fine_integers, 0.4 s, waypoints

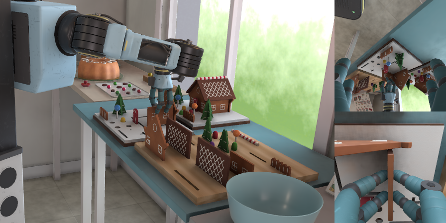R 510 -180 907, -1 -1 -100, -50 -87 2, 2, tips 19 -9 131, 19 9 131, -19 9 131, -19 -9 131. L 414 220 1057, 15 -51 -85, 97 25 2, 112, tips 19 66 131, 19 -66 131, -19 -66 131, -19 66 131. Base. Camera -769 -978 1352, 82 49 -29, 53 -85 6
50951,-17990,90652,30194,-8038,-160,184,1858,-874,13078,1857,930,13082,-1857,890,13113,-1857,-915,13078,41428,21978,105661,16262,20908,-4399,11170,1857,6610,13104,1857,-6608,13104,-1857,-6608,13104,-1857,6614,13101,0,0,0

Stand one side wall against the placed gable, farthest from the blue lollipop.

51048,-17992,89786,30175,-8030,-150,0,1858,-45,12707,1857,-369,12469,-1857,-542,12424,-1857,355,12472,41432,21996,105656,16265,20909,-4395,11170,1858,6610,13104,1857,-6608,13104,-1857,-6608,13104,-1857,6614,13101,5,11,2
